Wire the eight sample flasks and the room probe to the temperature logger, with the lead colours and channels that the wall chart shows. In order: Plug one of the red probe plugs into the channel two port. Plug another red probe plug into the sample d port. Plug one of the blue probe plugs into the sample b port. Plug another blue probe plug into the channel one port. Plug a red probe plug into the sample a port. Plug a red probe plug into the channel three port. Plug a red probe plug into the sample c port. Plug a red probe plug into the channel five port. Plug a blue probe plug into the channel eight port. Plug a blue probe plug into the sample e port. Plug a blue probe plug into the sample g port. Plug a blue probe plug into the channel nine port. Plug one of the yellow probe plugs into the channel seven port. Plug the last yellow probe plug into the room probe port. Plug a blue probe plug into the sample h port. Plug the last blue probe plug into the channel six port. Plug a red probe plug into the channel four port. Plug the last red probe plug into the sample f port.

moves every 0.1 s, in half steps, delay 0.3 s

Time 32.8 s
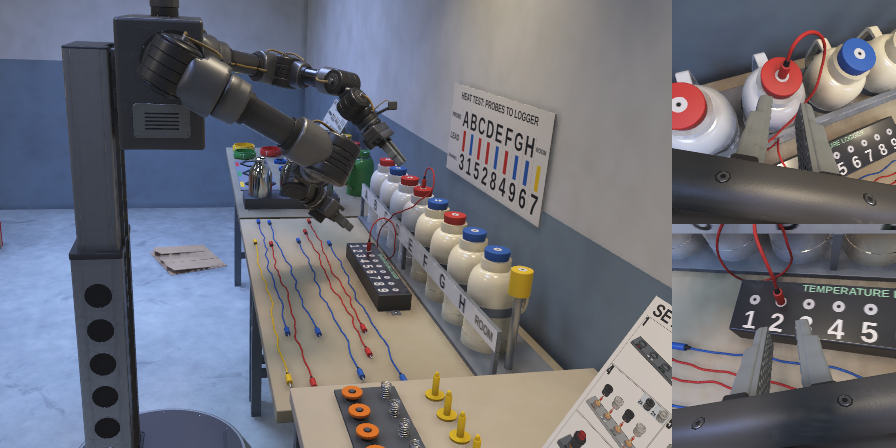C518 R519641686563568538552499415022e506576597 L555600712564572472463496407022e466544773

R533478417480480508500e524466432 L480502521502524532500
R536482408476478510500e524456432 L480506521503524529500
R535488401473478509500e522450433 L479510524505522528500
R536492397473478509500e517448430 L483512527505520524500
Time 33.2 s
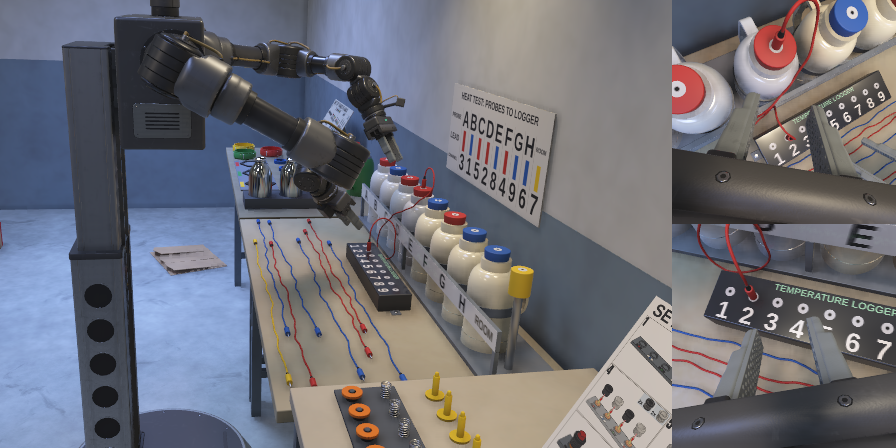C518 R525636673554575538564493423042e511571583 L551600715540584463450486414042e470536770

R537496394471478510500e513450432 L483518527506520521500
R536500392470478510500e509454433 L483522527508520519500
R535504391469478508500e504458442 L483526527509518516500
R532508389471478508500e500464446 L485530528512516513500e526484459
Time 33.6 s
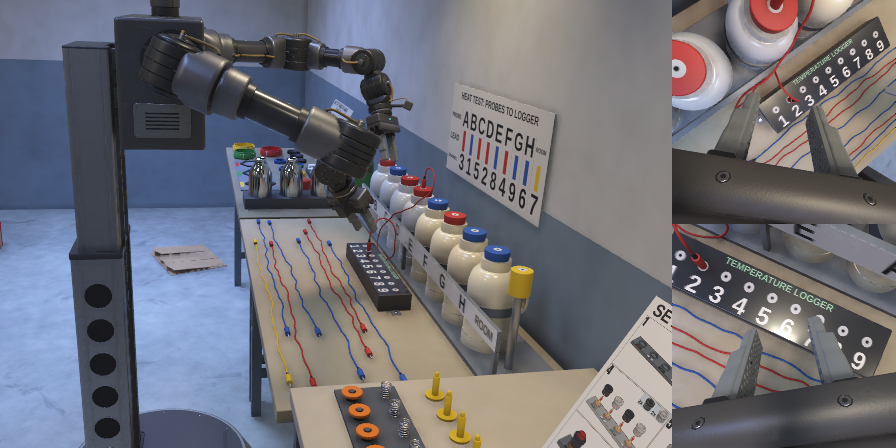C518 R532633652544585531576484437042e515560568 L547602720517591461440478423042e477531762

R532508389471480508500 L484534528513516512500e523488460
R531512390469480508500 L483534527513516512500e524496458
R528514389467480509500 L480540525515516511500
R527516392469480508500 L480542525516516508500
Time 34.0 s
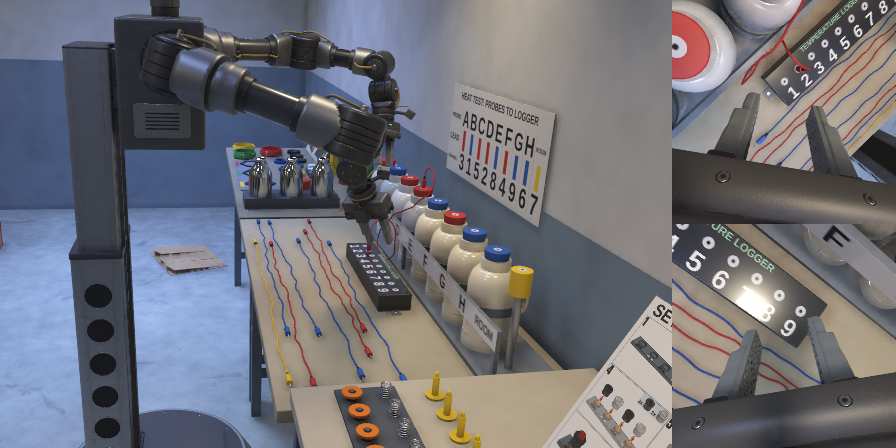C518 R539634628534592518586477454042e515552555 L543608726502594466433476430042e482528754

R526520390469482508500 L478546526518516508500
R524522391467482509500 L476548525520516507500
R522524391466482507500e500490494 L474552521522516506500
R519528393466484507500e500492496 L472558520524518505500
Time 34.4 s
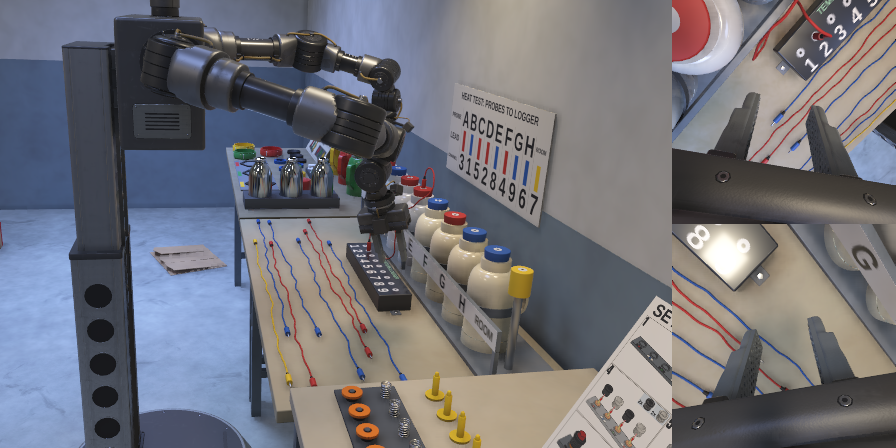C518 R545638605526596501593475473042e513549548 L539616732492597477427478436042e486530747

R516530396467484509500 L469560519525518507500
R513532400465484510500 L464562517526520506500
R509534406467486509500 L463564515530520505500
R503536412469486508500 L459564510531522507500
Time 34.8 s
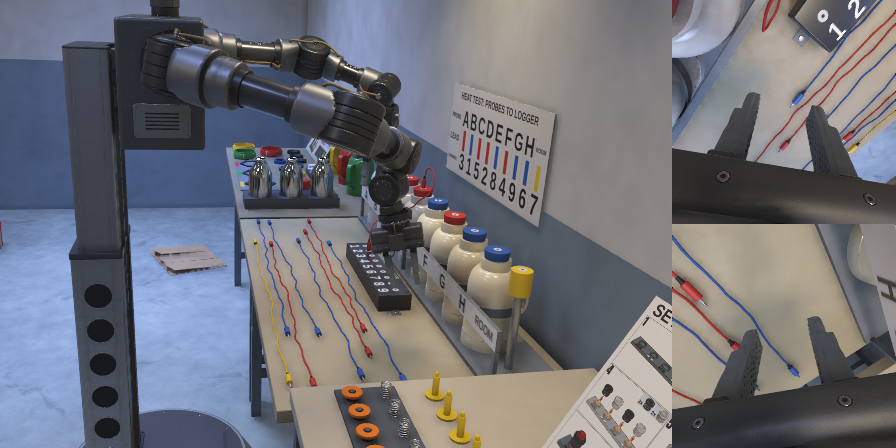C518 R550643581521596481597477492042e513548547 L533628736485599495419485443042e487536743

R499536418469488508500 L456564509531522507500
R495536429473490507500 L457560507532520504500
R492536438475490508500 L456562503532522504500
R489536446475492508500 L455558501533522506500
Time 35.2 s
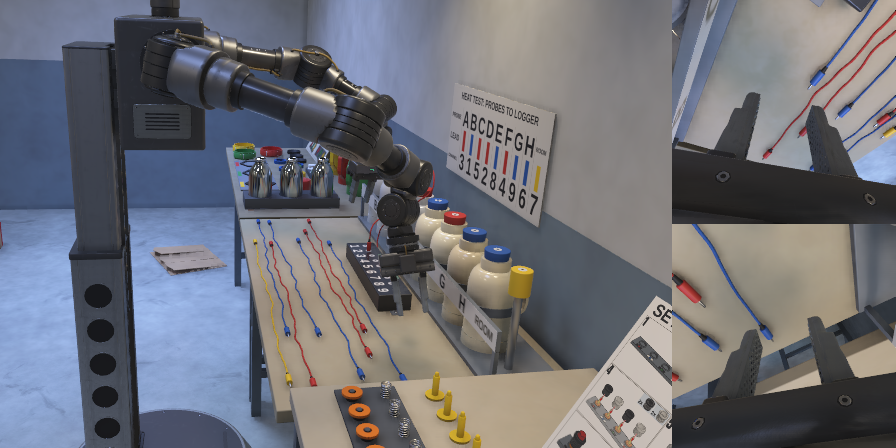C518 R551651562517590461598484507042e513552549 L525642739481597518412492453042e488543738

R485534454477494507500 L454556497533522506500
R484532461481494506500 L457552496532520504500
R483532468483496507500 L458548493530520505500
R484526476485498506500 L463540494526516505500
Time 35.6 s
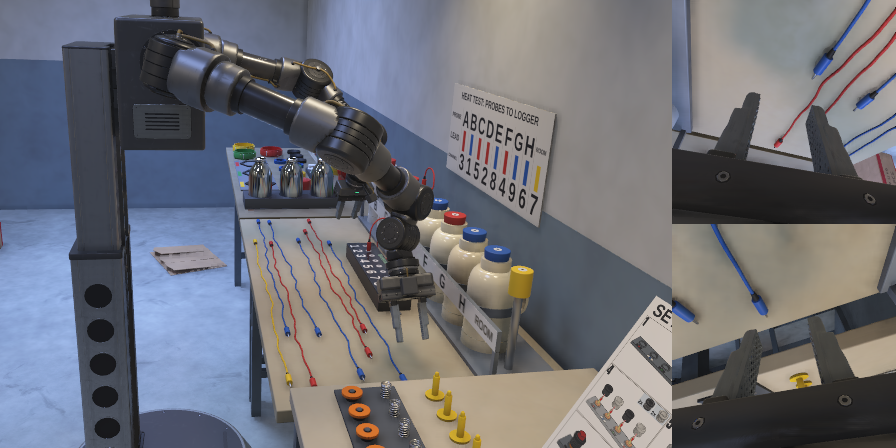C518 R549659549515583446598493516042e512559554 L516655740483588543406498467042e489553729

R488518486491498504500 L474528495519512503500
R493510492494498502500 L486516497510506503500
L493506499
hold
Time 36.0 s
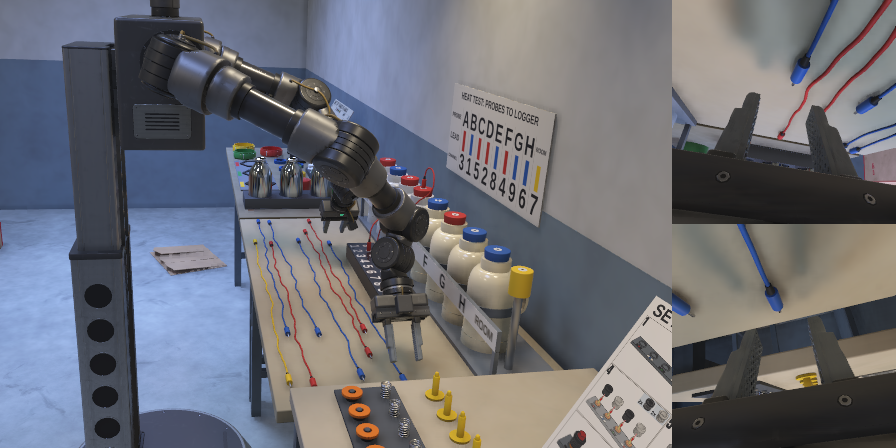C518 R546665542513577437598499519042e511565558 L508664739487577562402500479042e487564718

hold
hold
R502504499500500500474 L500506500500502500474
R502512499 L500512500
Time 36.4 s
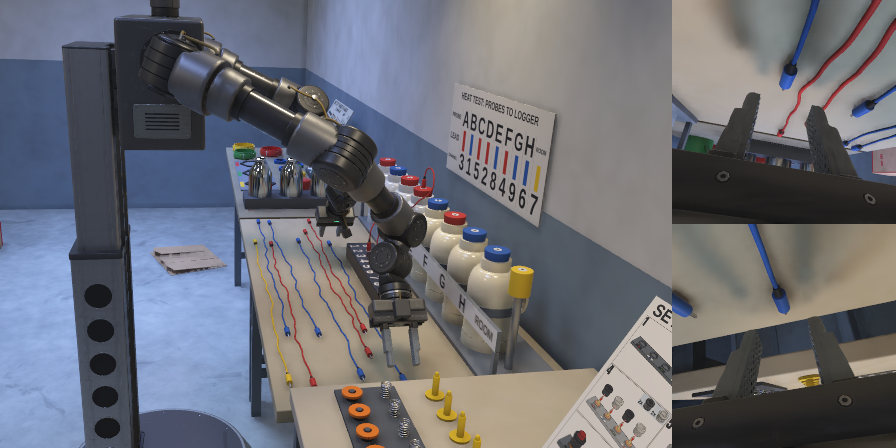C518 R545666542513576436598500519042e511566559 L506666739487576564402500481042e487566717

R503518501 L500518500
R503522501 L502522499500500500476
R500522500 L502524499
R500522500 L500522500
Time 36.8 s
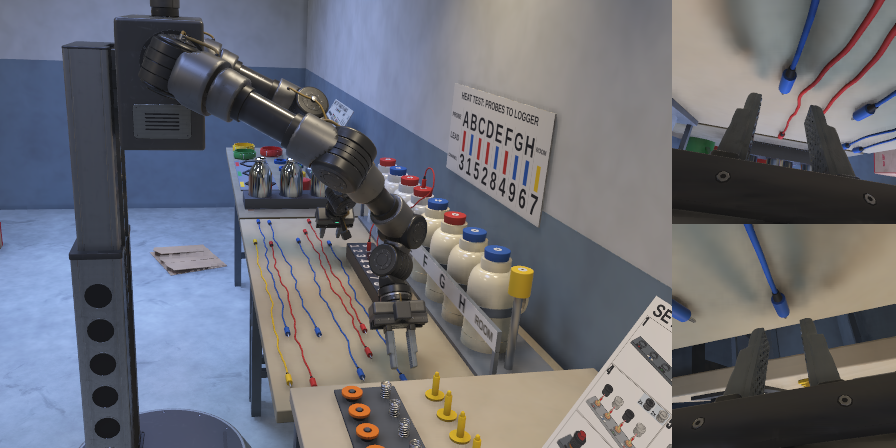C518 R546668542512576436598500519016e510568560 L506668739488576564402500482025e486568716

R500518500 L500516500
R498512501 L500512500e490518497
hold
hold
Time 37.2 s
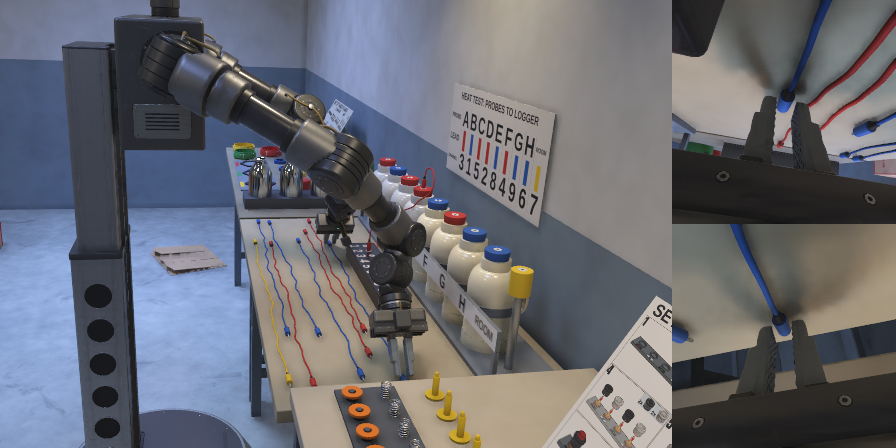C518 R546672542512576436598500519016e509571563 L507672739488575564402500482015e484572713

hold
R500500500500500500484 L500500500500500500485
hold
R500500500
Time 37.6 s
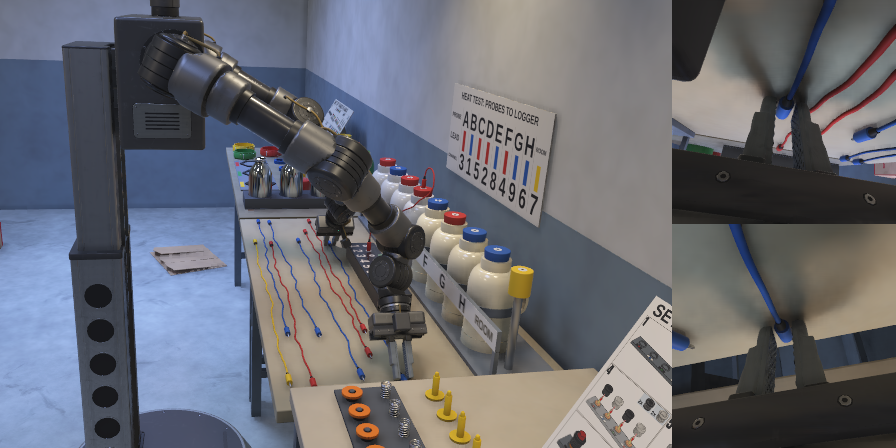C518 R546673542512576436598500519016e509572563 L507673739488576564402500482015e483573713

hold
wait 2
R500490504504500498500 L502488504497496497500
R500478511508500494500e511468474 L506472508493494492500
R499460518514502492500 L511446517486490486500
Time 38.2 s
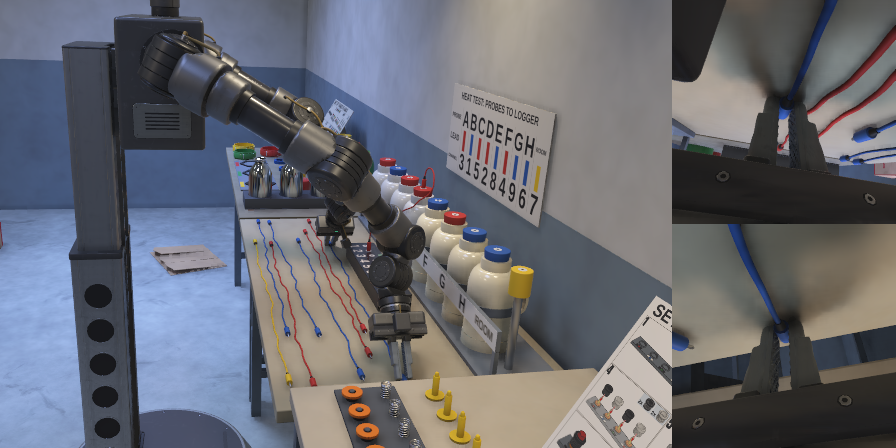C518 R546673542512576436598500519011e509572563 L507673739488576564402500482011e483574713

R498446527520502492500 L515428520480486482500
R498436531525502492500 L518414523476482478500
R497432536527504491500 L521408524475482476500
R497432540529506490500 L522408528474482478500
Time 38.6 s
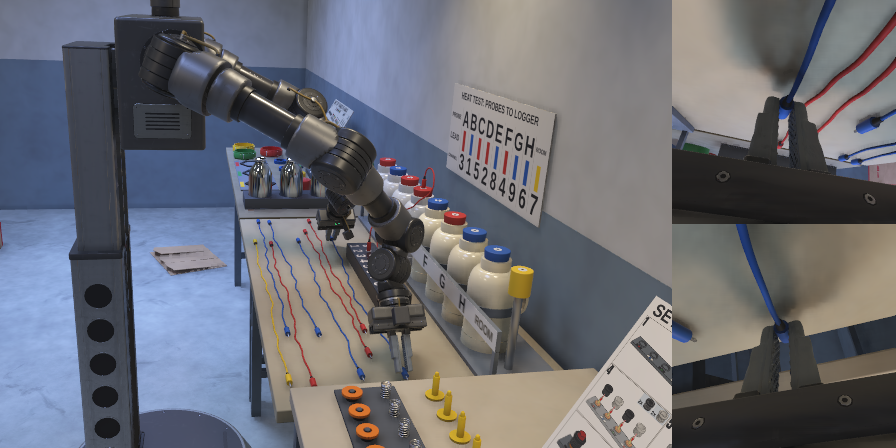C518 R546667545516580442598495519011e511562554 L508665741490581558403506476011e486561729

R499432546529506490500 L525408529474482478500e464414603
R499434550527508491500 L526410531473482476500e458420593
R499434555527508493500 L526408532475482476500
R496436560527510493500 L527410534476482478500
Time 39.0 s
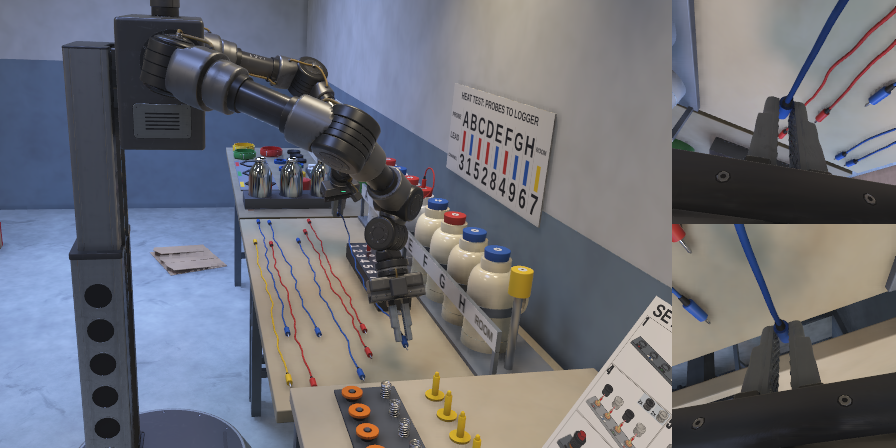C518 R545653553520588458598484514011e510550540 L513646746498591542409516462011e482542753

R498436568527512493500 L530412535474482478500
R500438574527512493500e505456496 L532414536474482478500
R500440580527514493500e509452507 L533414538475484476500
R499440587528516495500e510460513 L534414540475482476500
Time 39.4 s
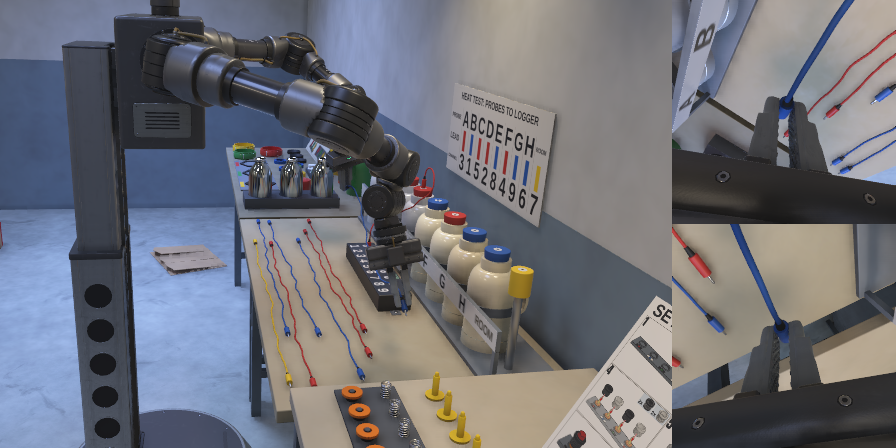C518 R545639565524594475597476503011e509542535 L519627753510596525418522447011e470528771

R498442596528516495500e511472517 L536418541476482478500
R498450600527518493500e514482524 L536426539476484479500
R501454603527520493500e516488534 L537430539478486479500
R500460606526520496500e519490542 L536438535479486480500
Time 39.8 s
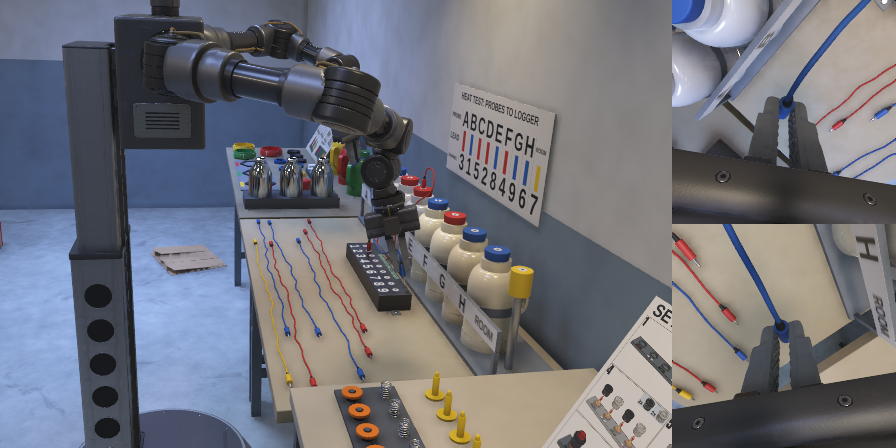C518 R545626583527596491595472488011e511534537 L526608761525597509430524432011e457521782

R500466606524518495500 L535446533480486482500
R501470608524518495500 L534452531482486482500
R501476612522520495500 L531458528484488483500
R500482610521520494500 L529466523485490485500
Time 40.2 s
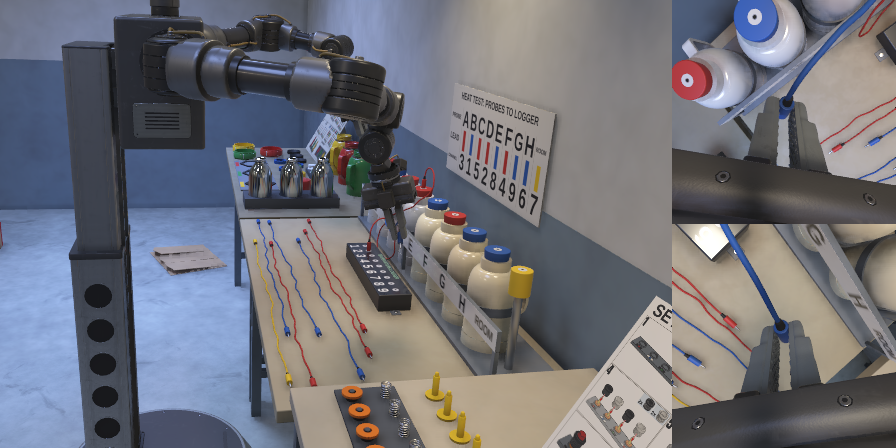C518 R545617605531595506591472469011e515532546 L534594769538593497441521422011e449519787

R500486610521520494500e518504575 L530472520486490486500
R500492610521518494500 L528478516486490486500e492504506
R501494612521518494500 L527482513487490488500e492504506
R499498613520518492500 L525486509487490488500e493508505
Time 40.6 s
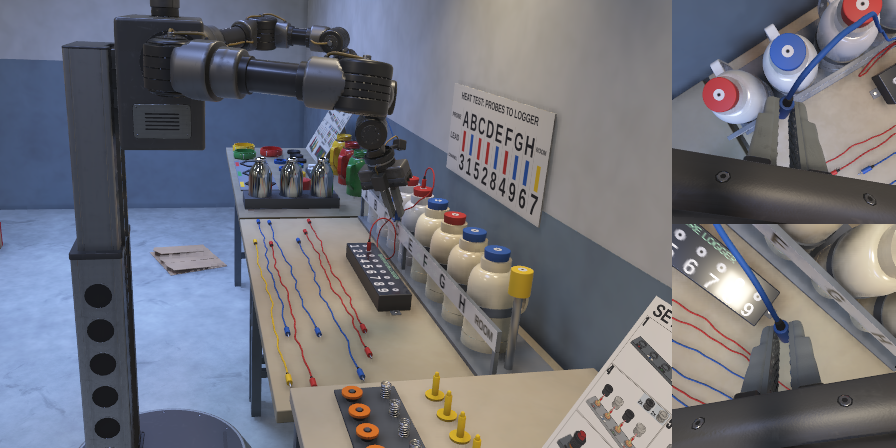C518 R545612629536592516584475452011e519533561 L540586774549587490451518415011e446520789

R498502611520518492500 L524492505487490488500e495514504
R499506613520516492500 L522498500489492489500e495516504
R499510613520514492500e490542582 L520500496489492489500e498514501
R498514611520514492500 L520506492489494489500
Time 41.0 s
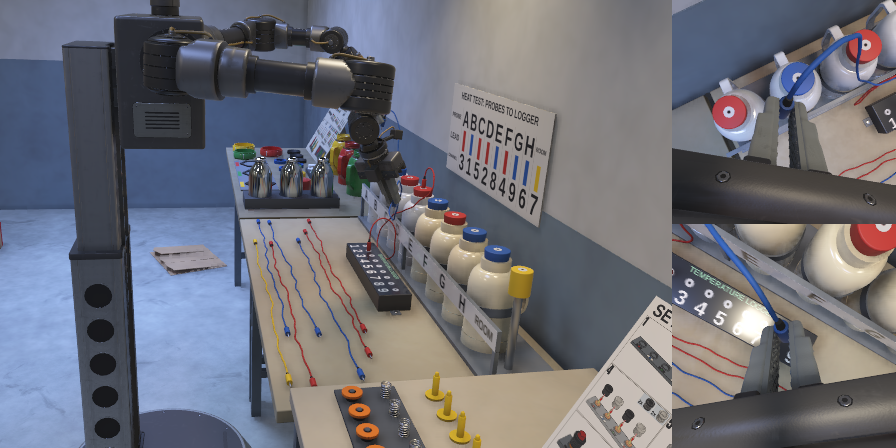C518 R545611652543587523575479437011e520536580 L546582777557581485459513410011e445521790

R498516607520514492500 L519508488489494489500
R497518609522512491500 L516510481490492491500
R497522609522510491500 L514516477488492492500
R496524607524508490500e470538569 L514520471487494490500
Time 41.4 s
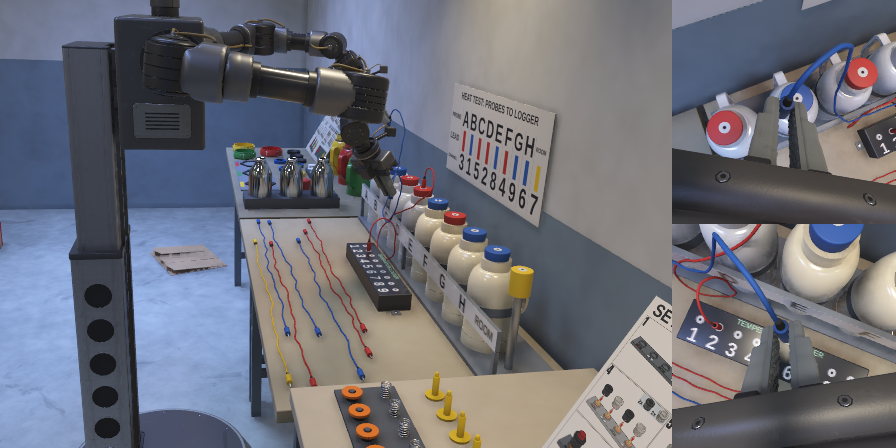C518 R545614676551581530566486427011e517544598 L551583776564575482464508407011e444525790

R494528602524506490500e469532562 L513522469489494489500
R482534583520504492500e469534552 L512526471493494492500
R466540559517504493500e472538537 L514530477493496494500
R450550525e479540517 L516534487
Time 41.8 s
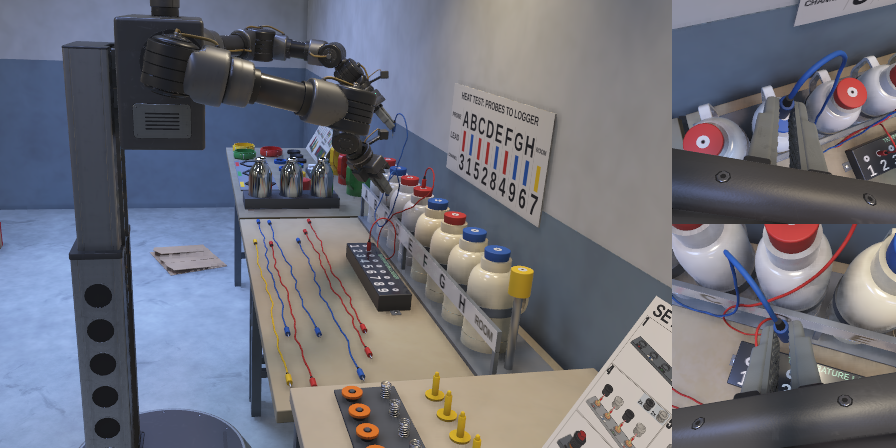C518 R545619700558572538560494420011e511552613 L554587771569569479470502405011e444530790

R439560499504500498500e484542502 L517540495
R453572491e483540501 L514542498
R474584494e478540509 L508544499
R495590498e474538515 L503544501
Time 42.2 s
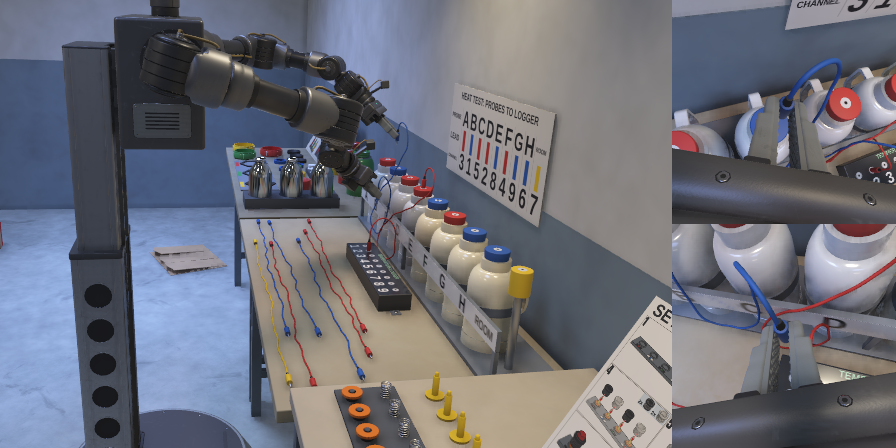C518 R536628710562566543558500418011e506561618 L557594767572566478472499404011e447535789

R505586502e469538519 L501542502
R508564503e473532518 L500530500
R506542500e482522509 L500520500
R503520497e493508503 L499510498
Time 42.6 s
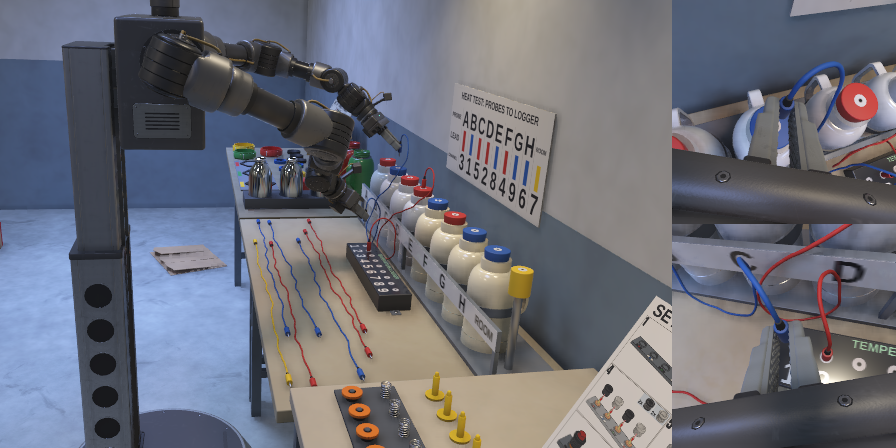C518 R532646709562566544558500418011e500569622 L559603767572566478472499404011e449540787

hold
R500500500
hold
hold
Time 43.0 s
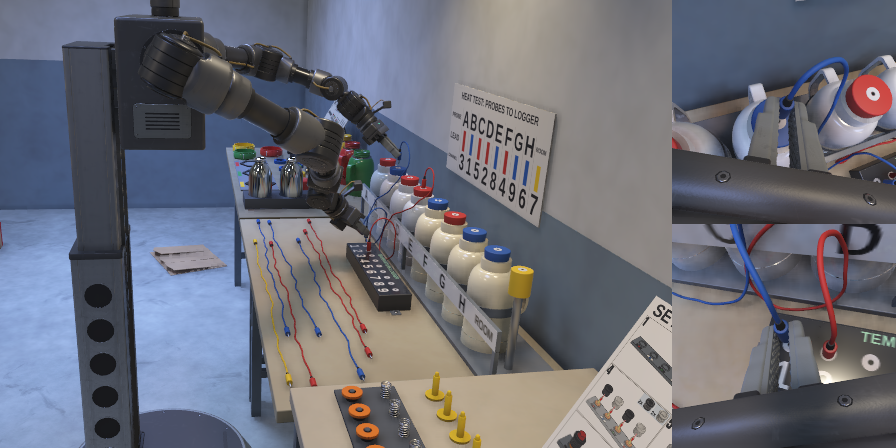C518 R533654709562566544558500418011e498572623 L559607767572566478472499404011e449542787

R500506500 L498504501
R500510500502500499500e494512496 L496508502
R500512500e491520495 L498510501
R500510500e491518495 L500508500
